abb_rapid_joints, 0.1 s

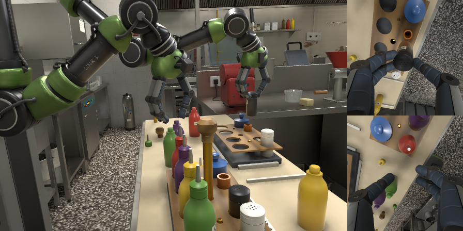R joints 7 -8 137 22 -94 153, 418 -219 1106, 0 0 -100, -88 -48 0, 38, tips 0 -28 145, 12 27 147, -12 26 146. L joints -23 41 67 -22 -76 -147, 711 -4 1107, -2 2 -100, 98 19 -1, 25, tips 0 20 143, 12 -22 146, -12 -22 146. Torso joints 778. Base. Camera 366 -790 1238, 9 97 -23, 99 -11 -5
T_ROB_R: MoveAbsJ [6.5,-7.9,137.2,21.8,-94.4,153.4], vmax, fine, tool0;
T_ROB_R: g_MoveTo 37.6;
T_ROB_R: Set_thumb [0.0,-28.0,145.4];
T_ROB_R: Set_index [11.5,26.9,146.7];
T_ROB_R: Set_middle [-11.5,26.5,146.4];
T_ROB_L: MoveAbsJ [-23.2,41.0,67.2,-22.3,-75.5,-147.2], vmax, fine, tool0;
T_ROB_L: g_MoveTo 24.6;
T_ROB_L: Set_thumb [0.0,20.1,143.4];
T_ROB_L: Set_index [11.5,-21.5,145.6];
T_ROB_L: Set_middle [-11.5,-21.7,146.0];
Set_torso [777.5];
Set_base [0.0,0.0,0.0];

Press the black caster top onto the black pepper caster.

T_ROB_R: Set_thumb [0.0,-28.0,145.5];
T_ROB_R: Set_index [11.5,26.7,146.8];
T_ROB_R: Set_middle [-11.5,26.8,147.2];
T_ROB_L: MoveAbsJ [-26.6,44.0,56.8,-16.0,-65.7,-156.8], vmax, fine, tool0;
T_ROB_L: g_MoveTo 9.6;
T_ROB_L: Set_thumb [0.0,-16.4,121.8];
T_ROB_L: Set_index [11.5,9.9,131.3];
T_ROB_L: Set_middle [-11.5,11.2,130.1];
Set_base [0.0,-0.1,0.0];
